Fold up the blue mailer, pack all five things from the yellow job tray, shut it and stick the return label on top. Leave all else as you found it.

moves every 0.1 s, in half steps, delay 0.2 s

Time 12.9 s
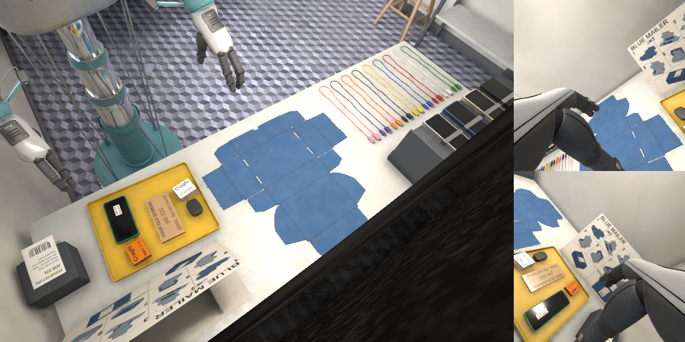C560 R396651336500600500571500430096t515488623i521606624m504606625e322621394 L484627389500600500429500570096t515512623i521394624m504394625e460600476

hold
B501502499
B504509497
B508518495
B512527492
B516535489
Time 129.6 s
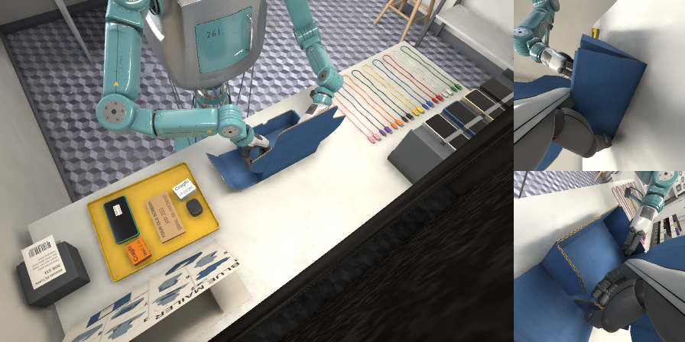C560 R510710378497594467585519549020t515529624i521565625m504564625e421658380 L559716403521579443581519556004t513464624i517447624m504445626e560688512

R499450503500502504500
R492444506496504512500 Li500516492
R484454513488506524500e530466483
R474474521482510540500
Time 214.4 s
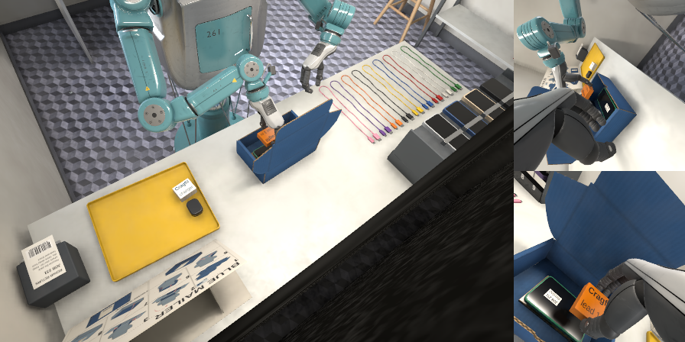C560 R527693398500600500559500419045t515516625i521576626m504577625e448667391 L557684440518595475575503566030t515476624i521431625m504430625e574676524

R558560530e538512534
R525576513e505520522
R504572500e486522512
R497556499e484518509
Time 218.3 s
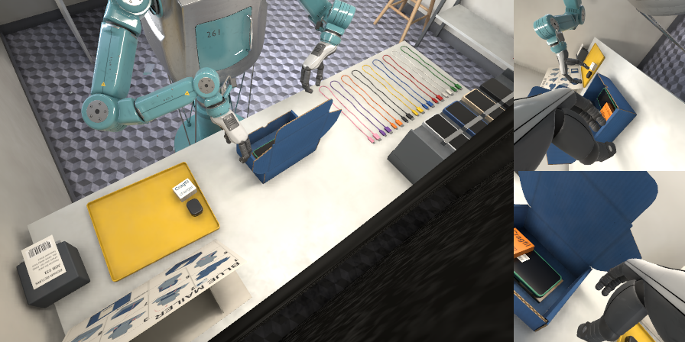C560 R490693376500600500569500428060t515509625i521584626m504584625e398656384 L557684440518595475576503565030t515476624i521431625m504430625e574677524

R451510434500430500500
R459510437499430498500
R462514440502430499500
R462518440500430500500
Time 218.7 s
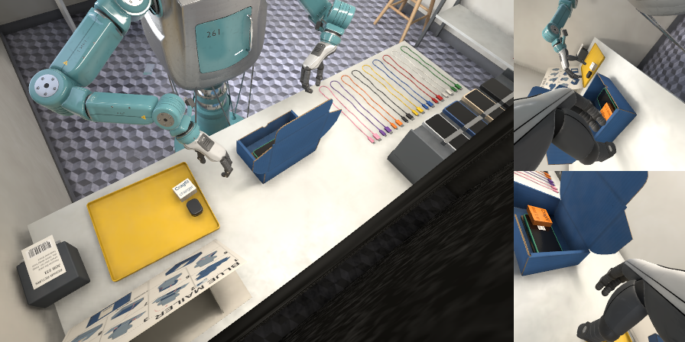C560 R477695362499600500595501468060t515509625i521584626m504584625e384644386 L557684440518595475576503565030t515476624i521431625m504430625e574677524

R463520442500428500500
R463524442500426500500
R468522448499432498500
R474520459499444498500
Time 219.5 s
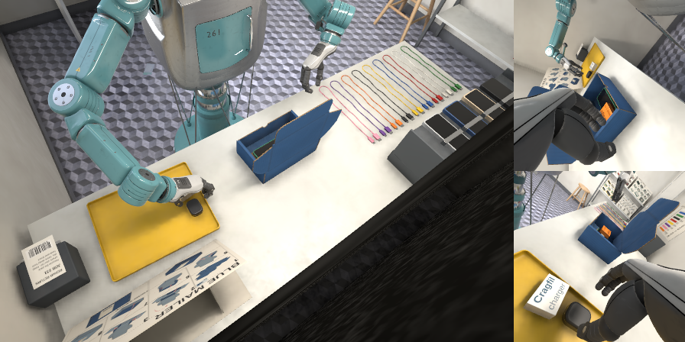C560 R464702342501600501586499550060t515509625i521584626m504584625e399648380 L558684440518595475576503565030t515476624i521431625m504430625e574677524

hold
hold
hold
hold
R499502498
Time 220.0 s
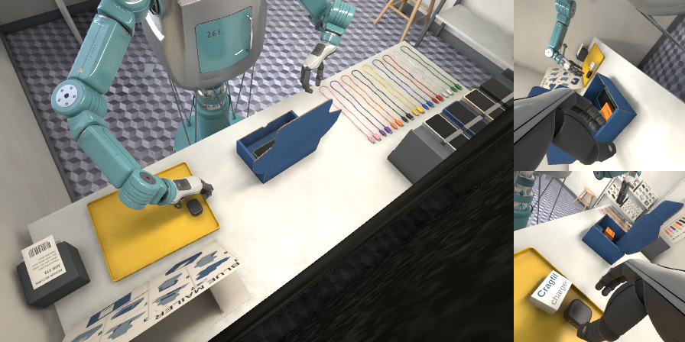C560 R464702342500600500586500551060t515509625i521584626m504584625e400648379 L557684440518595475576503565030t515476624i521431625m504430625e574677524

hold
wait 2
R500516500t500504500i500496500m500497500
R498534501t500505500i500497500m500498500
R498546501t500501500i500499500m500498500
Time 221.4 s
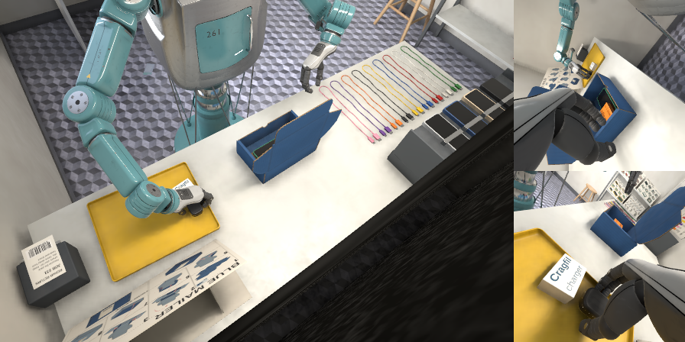C560 R464716342500600500586500551052t515513624i521581625m504579625e403653381 L557684440518595475576503565030t515476624i521431625m504430625e574677524

Rt500506500i500495500m500496500
hold
Ri500495500m500496501
Rt500504500i500495500m500496500
Rt500504500i500495500m500495500
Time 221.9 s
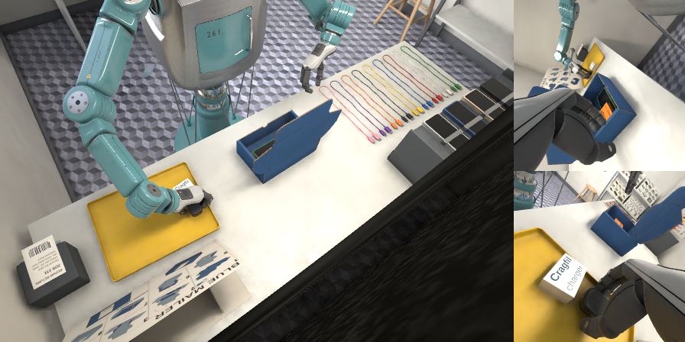C560 R464716342500600500586500551043t515518624i521576625m504576625e403653381 L558684440518595475576503565030t515476624i521431625m504430625e574677524

Rt500504500i500495500m500495500
Rt500500499i501500500m500500501
Rt500508498i500496499m500499499
Rt501516497i500492498m500496498
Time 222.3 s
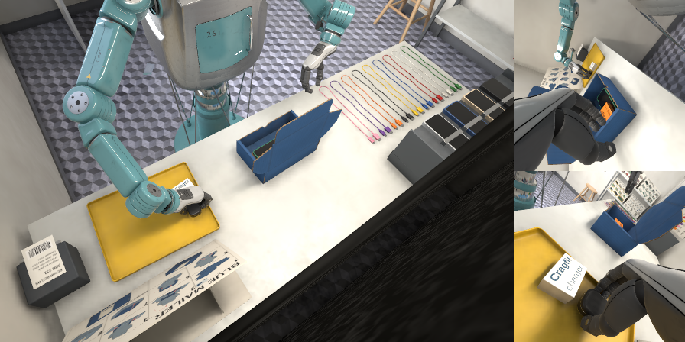C560 R464716342500600500586500551038t515519625i521572625m504572626e403653381 L558684440518595475576503565030t515476624i521431625m504430625e574677524

Rt501520496i499488498m500493498
Ri499488497
Rt501519496i499487497m500492498
hold
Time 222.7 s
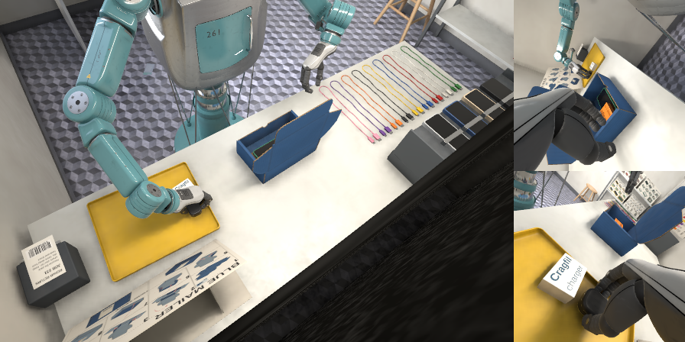C560 R464716342500600500586500551035t515522624i521572625m504572625e403653381 L557684440518595475576503565030t515476624i521431625m504430625e574677524

hold
R500488500
R500466500
R500448500
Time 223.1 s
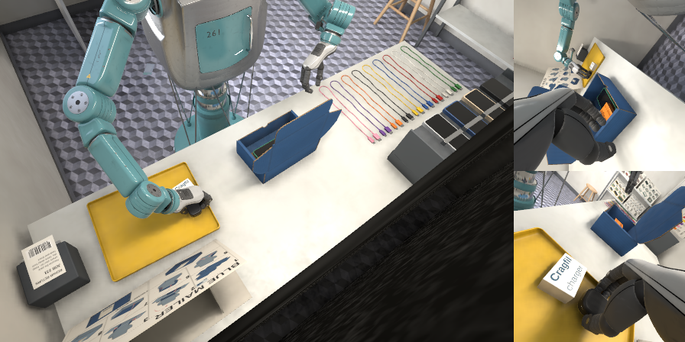C560 R464716342500600500586500551035t515522624i521571625m504572625e403653381 L558684440518595475576503565030t515476624i521431625m504430625e574677524

R501440502
R500450500e489476494
R500474500e494484496
hold
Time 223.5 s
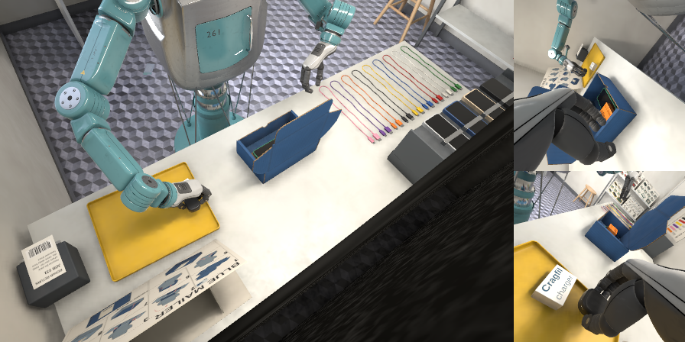C560 R464704342500600499586500551035t515522624i521571625m504572625e400649380 L557684440518595475576503565030t515476624i521431625m504430625e574676524

hold
hold
R511486515500518500500
R522470532500540500500
R531458548500558500500
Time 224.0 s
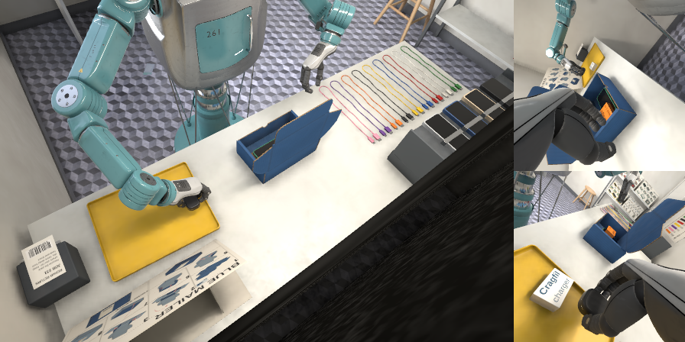C560 R464704342500600500586500550035t515522624i521571625m504572625e398648380 L558684440518595475576503565030t515476624i521431625m504430625e574676524

R535458557500570500500
R539466562500574500500
R539476562501574497500
R541486561501572497500
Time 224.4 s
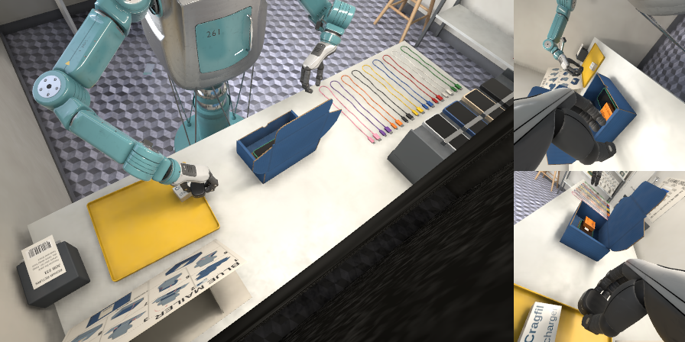C560 R470696352499600499600502509035t515522624i521571625m504572625e386643385 L557684440518595475576503565030t515476624i521431625m504430625e574676524

R541492563501572497500e507526506
R548498564501574497500e534552499
R558498567501576497500
R576498568499568498500
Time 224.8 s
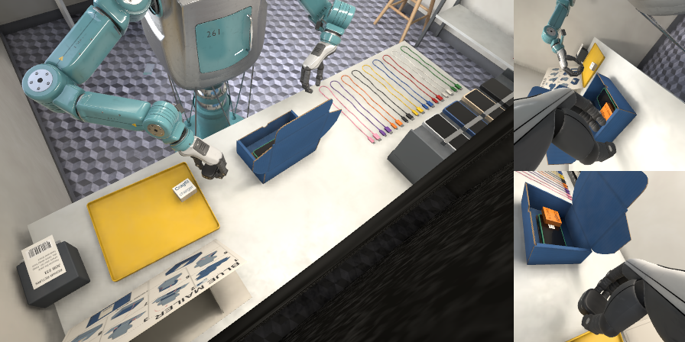C560 R479693365499600500591501458035t515522624i521571625m504572625e387647386 L557684440518595475576503565030t515476624i521431625m504430625e574676524

R594496569499558498500e646580487
R606498568500538500500e659560492
R612500562498520501500e655538503
R614500556498508501500e644524514
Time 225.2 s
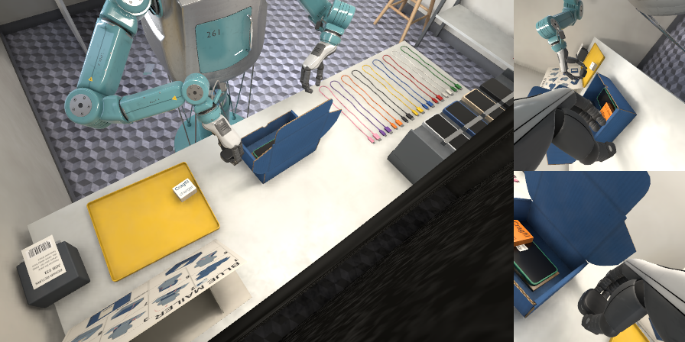C560 R496693380501600500563500423035t515522624i521571625m504572625e414663383 L557684440518595475575503566030t515476624i521431625m504430625e574677524

R614502555e633514523
R601520549
R581544538
R549566523
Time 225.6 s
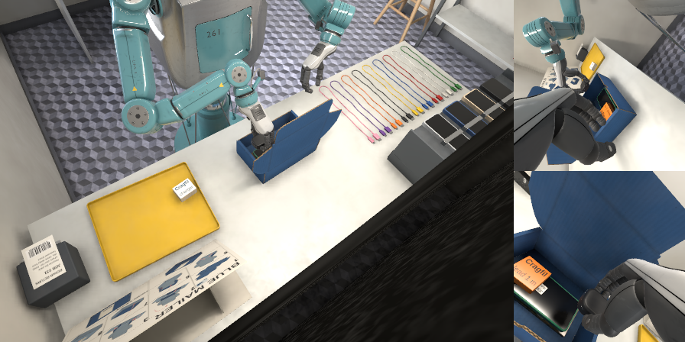C560 R519693392500600500558500419035t515522624i521571625m504572625e441667388 L558684440518595475575503566030t515476624i521431625m504430625e574676524

R519578509
R502568499
R497548499
R497526499
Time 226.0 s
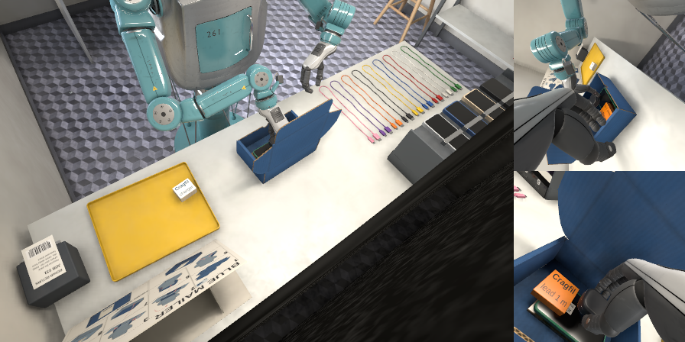C560 R528707396500600500559500419035t515522624i521571625m504572625e444672393 L558684440518595475576503565030t515476624i521431625m504430625e574677524

hold
hold
R500500500
hold
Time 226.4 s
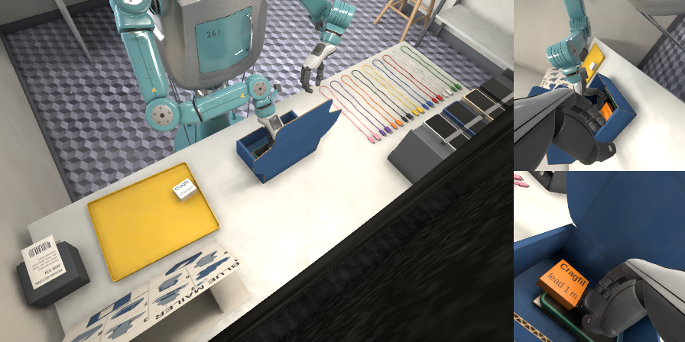C560 R528711396500600500559499419035t515522624i521571625m504572625e443673394 L557684440518595475576503565030t515476624i521431625m504430625e574677524

Rt500512498i500492499m500495499
Rt500502500i500499500m500499500
Rt500499500i500501500m500501500
Rt500499500i500502500m500502500
Rt500499500i500502500m500502500
Rt500498500i500502500m500503500
Rt500493500i500507500m500507500
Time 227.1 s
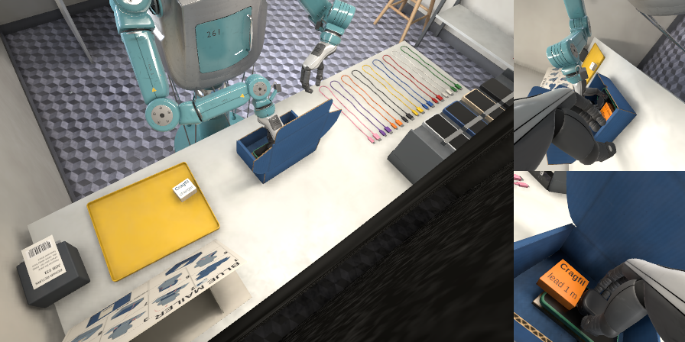C560 R528711396500600500559499419040t515520625i521574625m504574626e443673394 L557684440518595475576503565030t515476624i521431625m504430625e574677524

Rt500488500i500512500m500511500
Rt500489500i500511500m500510500
hold
hold
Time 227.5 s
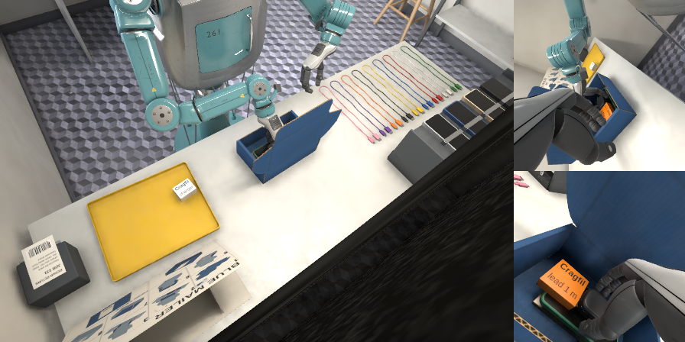C560 R528711396500600500559499419061t515509625i521585626m504585626e443673394 L557684440518595475576503565030t515476624i521431625m504430625e574677524

hold
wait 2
R500488500
R500462500
R497434499
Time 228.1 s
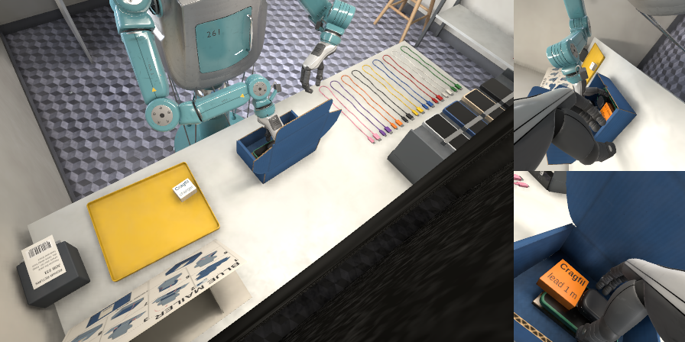C560 R528711396500600500559500419066t515506625i521587625m504587626e443673394 L557684440518595475576503565030t515476624i521431625m504430625e574677524

R489414494
R468418485
R433448469
R406480457
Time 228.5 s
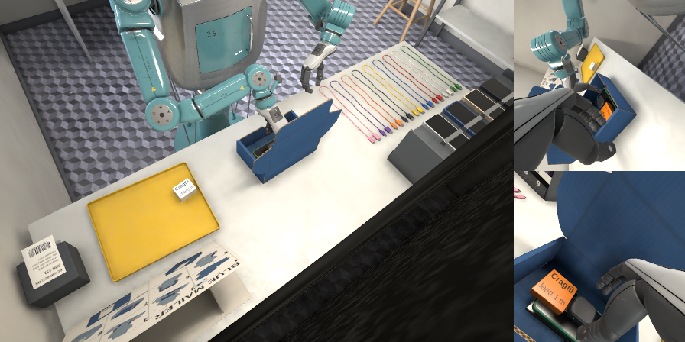C560 R526697395501600500559499419066t515506625i521587625m504587626e444669390 L558684440518595475576503565030t515476624i521431625m504430625e574676524

R393496451
R392500449e379480479
R392502449501500502500
R393502447
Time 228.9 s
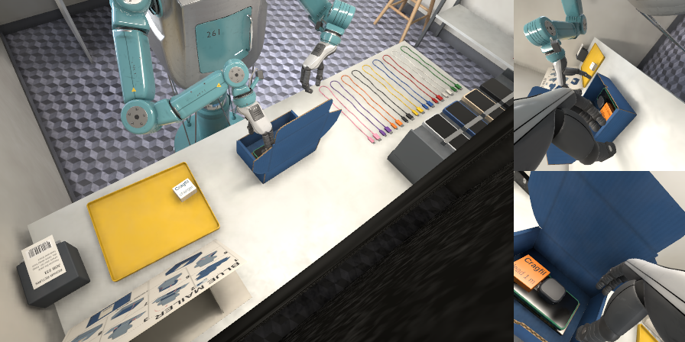C560 R507692386501600499559499419066t515506625i521587625m504587626e421666385 L557684440518595475576503565030t515476624i521431625m504430625e574677524

R395506444501498502500
R396510443500496500500
R397516441500494500500
R401522439500492500500
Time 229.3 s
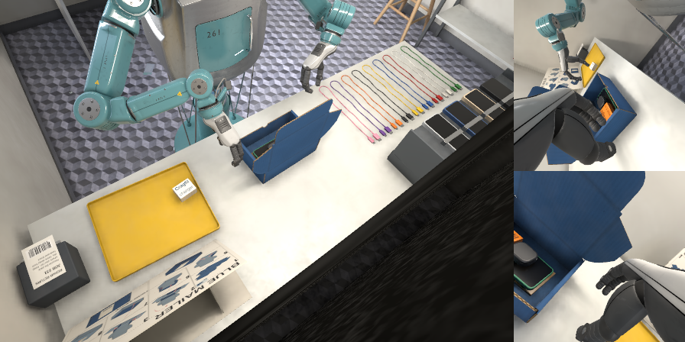C560 R484693374500600500560500420066t515506625i521587625m504587626e394657386 L557684440518595475576503565030t515476624i521431625m504430625e574677524

R405530438500492500500
R413534443500494500500
R430532456500496500500
R453524470500496500500
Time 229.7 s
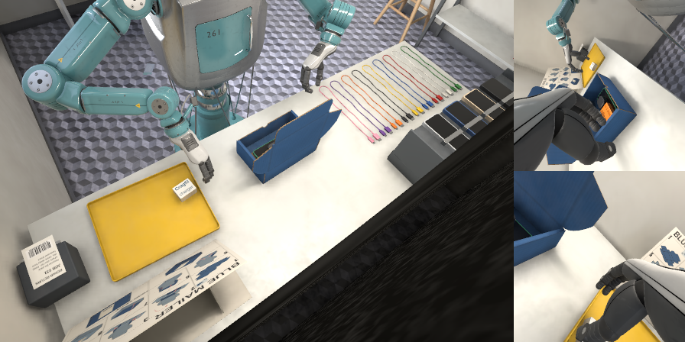C560 R464698362500600500564500423066t515506625i521587625m504587626e374641393 L557684440518595475576503565030t515476624i521431625m504430625e574677524

R476512484
hold
hold
hold
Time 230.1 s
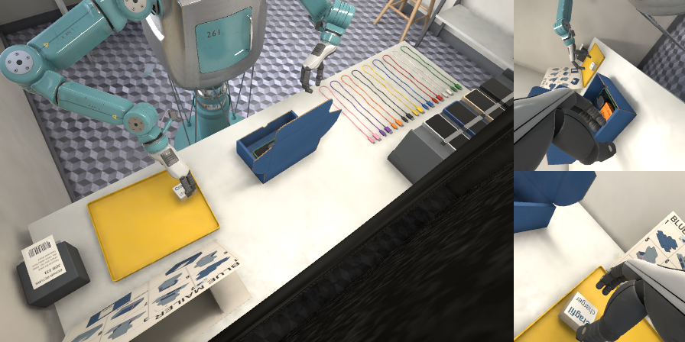C560 R455702356500600500566499425066t515506625i521587625m504587626e371637395 L557684440518595475576503565030t515476624i521431625m504430625e574677524

hold
hold
R503500501
hold
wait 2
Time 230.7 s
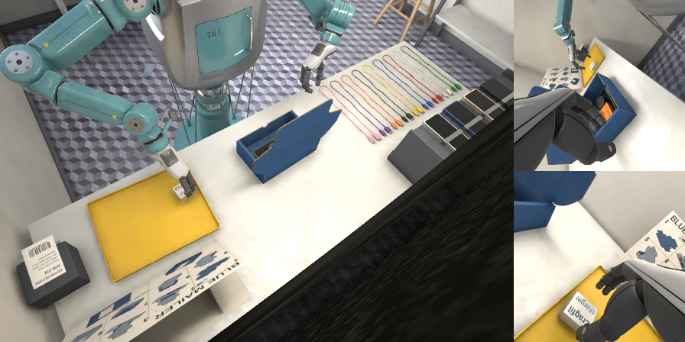C560 R456702356500600500566500425066t515506625i521587625m504587626e371637395 L558684440518595475576503565030t515476624i521431625m504430625e574677524

R500518500
R500536500
R500548500
R499546498e510518498
R499544498
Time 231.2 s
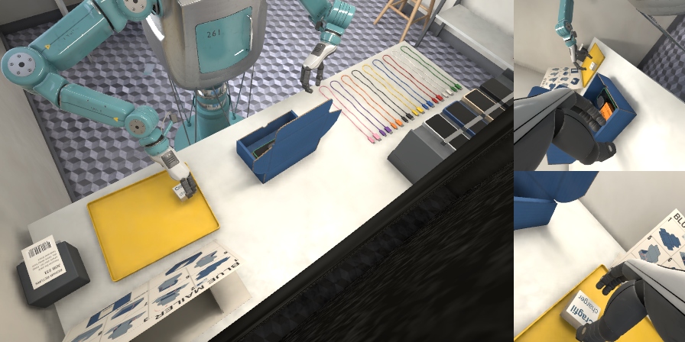C560 R456707356500600500566500425066t515506625i521587625m504587626e372640395 L558684440518595475576503565030t515476624i521431625m504430625e574677524

R499538498500500500500
R500526500
hold
hold
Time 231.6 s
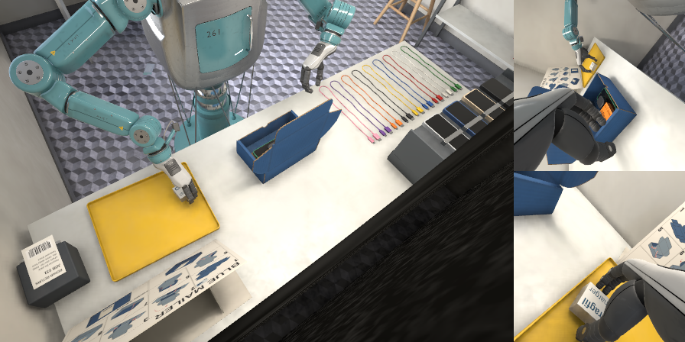C560 R456716356500600500566500425066t515506625i521587625m504587626e373644395 L557684440518595475576503565030t515476624i521431625m504430625e574677524

hold
Rt500504500i500495500m501495500
hold
Rt500504500m500495500
Rt500504500i500495500m500495500
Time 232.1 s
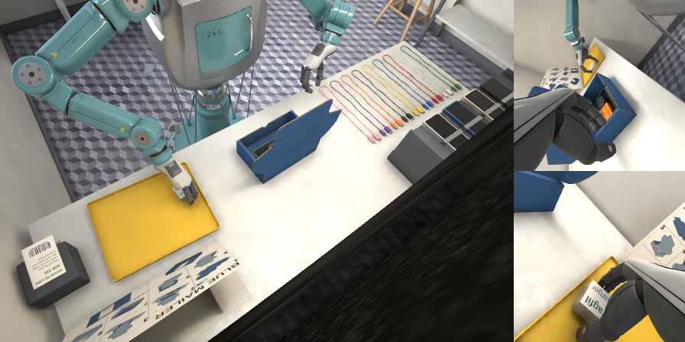C560 R456716356500600500566500425060t515509625i521583625m504583626e374644395 L557684440518595475576503565030t515476624i521431625m504430625e574677524

Ri500495500m500494500
Rt500504500i500495500m500494500
Rt500504500i500495500m500494500
Rt500504500i500495500m500494500
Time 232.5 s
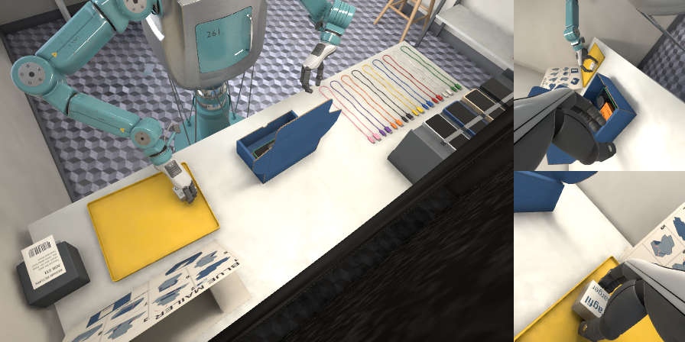C560 R456716356500600500566500425050t515513625i521578626m504577626e374644395 L557684440518595475576503565030t515476624i521431625m504430625e574677524

Rt500504500i500495500m500494500
Rt500500499i500495500m500499500
Rt500504499i500498499m500498499
Rt501512498i500494498m500496498
